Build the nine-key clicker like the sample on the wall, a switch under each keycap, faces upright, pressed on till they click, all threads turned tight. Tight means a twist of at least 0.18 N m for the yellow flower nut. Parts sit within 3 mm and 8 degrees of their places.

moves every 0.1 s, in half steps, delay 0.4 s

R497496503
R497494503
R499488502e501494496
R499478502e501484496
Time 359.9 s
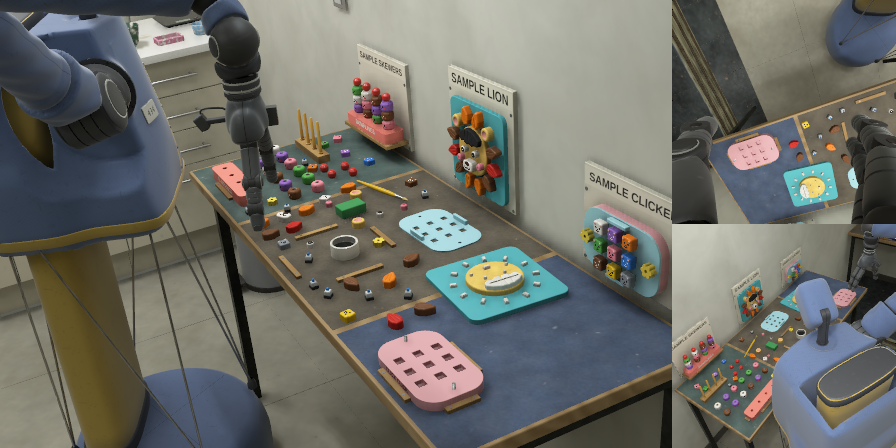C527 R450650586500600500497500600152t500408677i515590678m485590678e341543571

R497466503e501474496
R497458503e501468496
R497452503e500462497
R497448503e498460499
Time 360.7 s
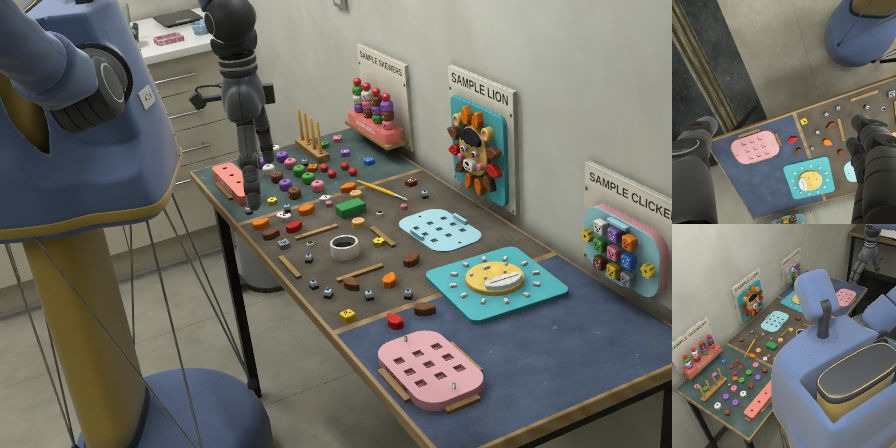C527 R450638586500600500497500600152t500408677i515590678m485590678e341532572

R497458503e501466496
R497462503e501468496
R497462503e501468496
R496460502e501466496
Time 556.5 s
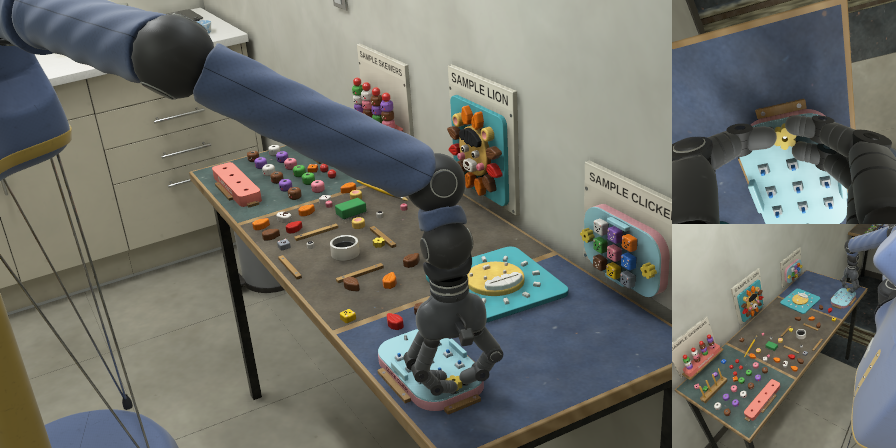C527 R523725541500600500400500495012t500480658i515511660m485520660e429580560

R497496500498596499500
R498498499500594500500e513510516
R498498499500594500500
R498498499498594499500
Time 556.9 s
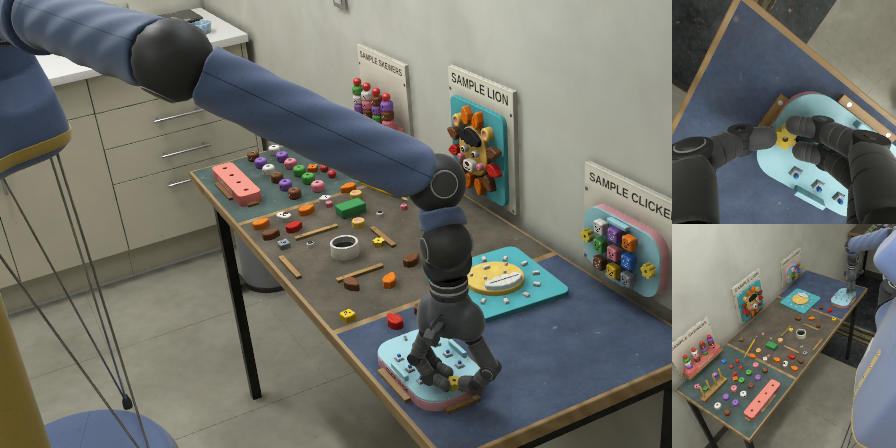C527 R523725541499600500427499569012t500481658i515511660m485520660e428581560

R498498499498594499500
R500498497498594499500
R500498497498594499500
R500498497498596499500e511514514
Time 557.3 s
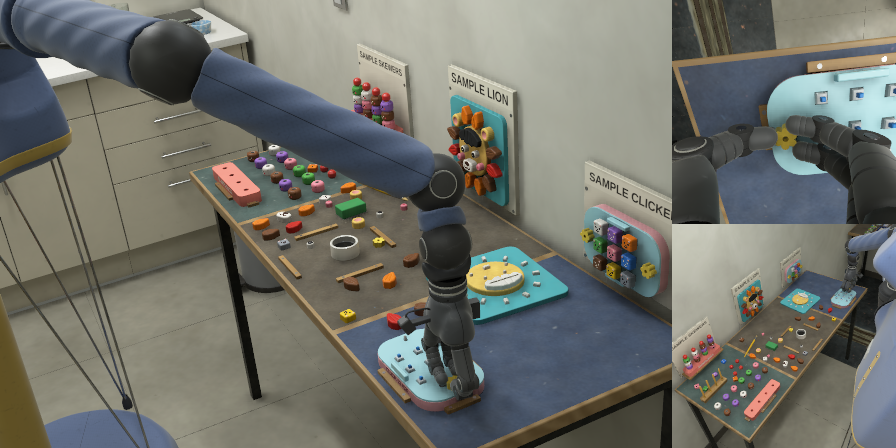C527 R522725541499600500482500598012t500482658i515511661m485520660e428582560

R499498494500596500500
R498498496500612500500
R497498495498614499500
R497498495498604499500
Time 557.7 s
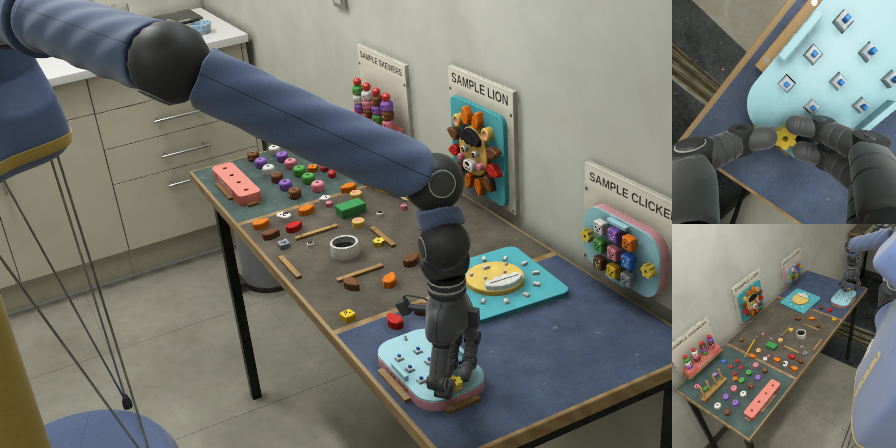C527 R522725542500600500551500586011t500481658i515511661m485520660e427582559

R495498493500596500500e511508514
R497498495500594500500e511512514
R495498496500606500500
R494498495500608500500
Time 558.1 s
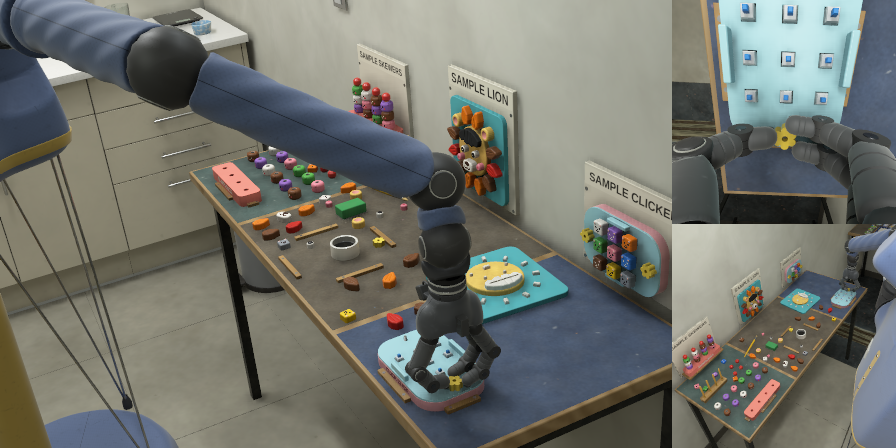C527 R522725543500600500595500531011t500481658i515511660m485520660e426583558

R493498497500600500500
R493498497500598500500
R494498498500572500500e514504514
R493498499499532502500
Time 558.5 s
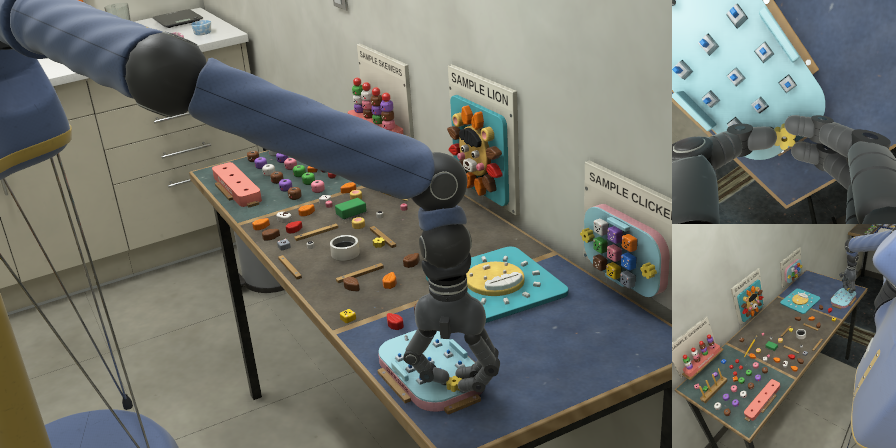C527 R523725543500600500592500461011t500481658i515510660m485519660e426586558

hold
hold
hold
Rt500506497i500494497m500493497
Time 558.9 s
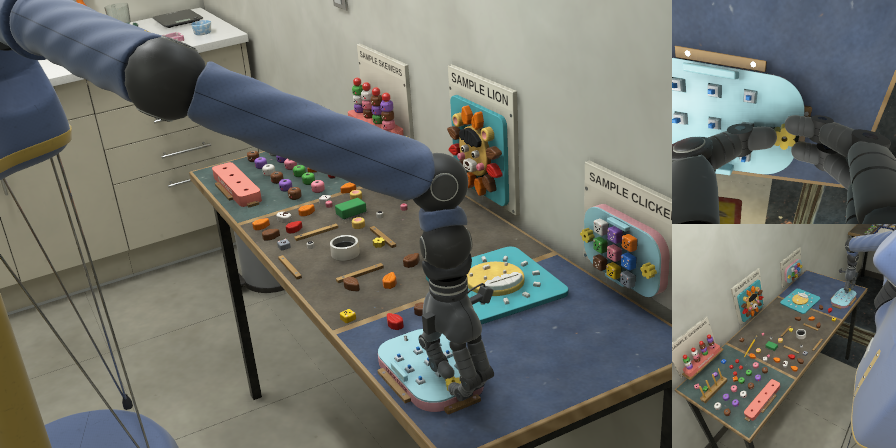C527 R523725542500600501545501411011t500481658i515510660m485519660e426587558

Rt500502499i500498499m500498499
Rt500499500i500501500m500501500
Rt500498500i500503500m500503500
Rt500497500i500504500m500504500
Rt500495500i500506500m500505500
Rt500494501i500513500
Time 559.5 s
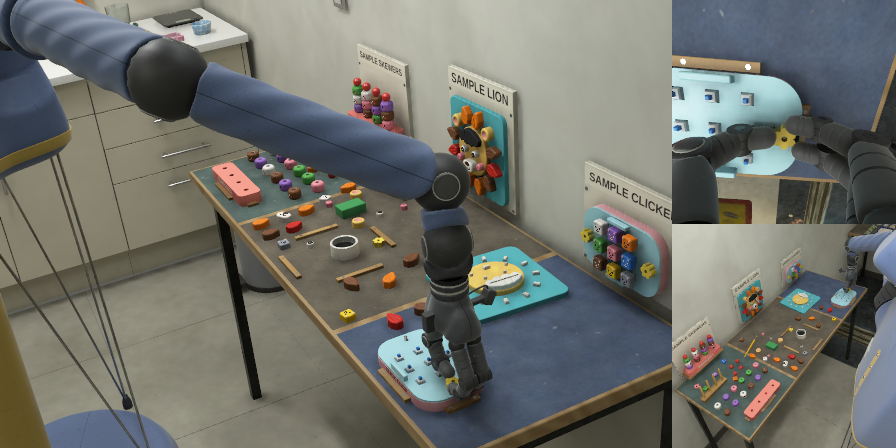C527 R523725542499600500544501410013t500480658i515510660m485520660e426587558

Rm500499500
R493496502t500495502i500506500m500498500
Ri500501500
R493496502500488497500
R493496502500454497500i500499500
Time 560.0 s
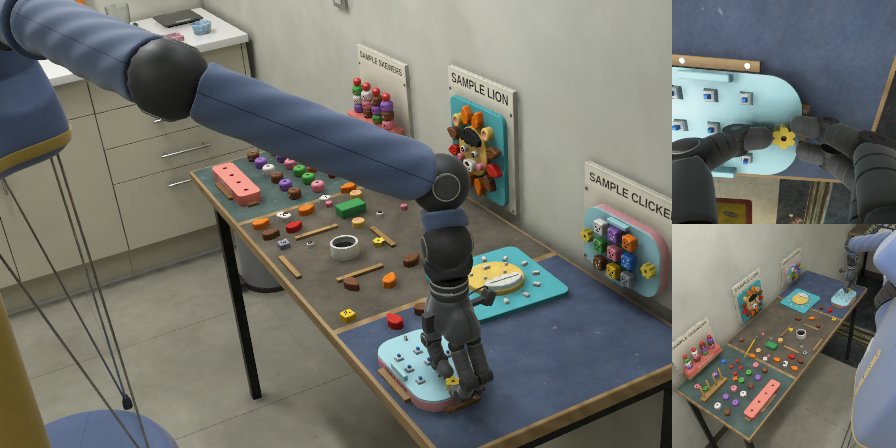C527 R523725542499600500544501410024t500476657i515520660m485525660e426587558

R492498501498420499500
R492498501498404499500
R493496499500402500500t500503500e517492517
R493496499500402500500
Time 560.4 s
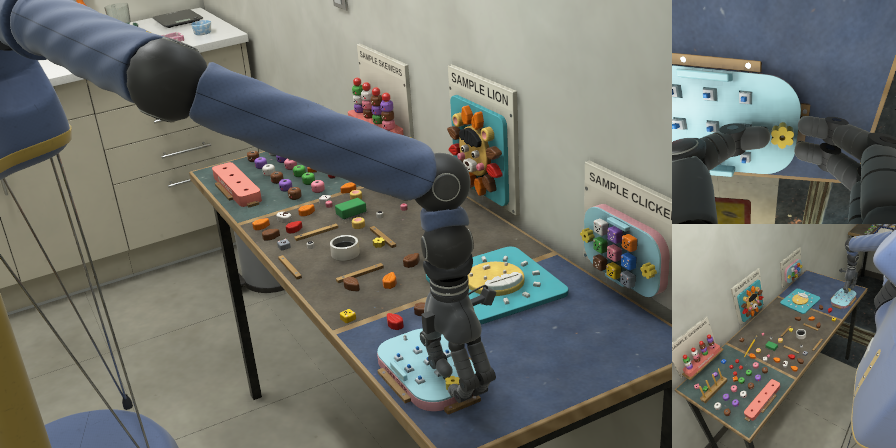C527 R523725542500600501551501414028t500473658i515524660m485523660e425587558

R496496499500404500500t500503500
R496494499500404500500
R496494499500404500500
R494496501501404498500
